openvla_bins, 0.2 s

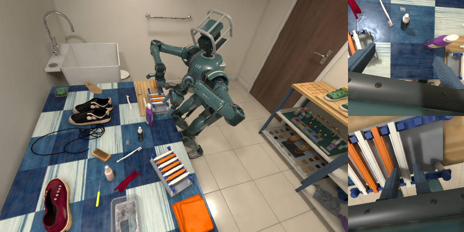R -119 -194 1275, -9 71 69, -27 -69 67, 27. L -47 -44 876, -58 62 52, -10 -69 71, 110. Base. Camera 1594, 10 -72 -69

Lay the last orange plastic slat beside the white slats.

125 110 136 126 145 144 69 128 128 128 128 128 128 255 128 128 128
